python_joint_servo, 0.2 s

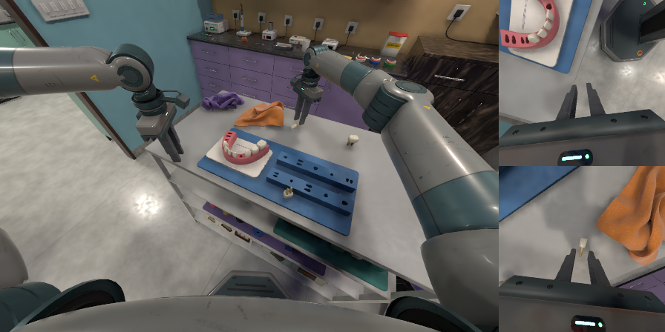R joints 89 15 -87 40 -93 91 -92, 815 -202 39, 0 0 -100, 89 45 0, 30. L joints 110 53 -103 125 -79 85 -17, 492 252 118, 2 -1 -100, -100 -4 -2, 23. Torso joints 651. Base. Camera 133 5 511, 63 3 -77, 5 -100 0
right.servo_j([1.551, 0.257, -1.526, 0.700, -1.617, 1.581, -1.597])
right.gripper.move(0.030)
left.servo_j([1.917, 0.919, -1.792, 2.185, -1.387, 1.483, -0.291])
left.gripper.move(0.023)
torso.move(0.651)
base.move(0.000, 0.000, 0.000)

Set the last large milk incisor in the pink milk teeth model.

right.servo_j([1.526, 0.253, -1.531, 0.694, -1.626, 1.553, -1.606])
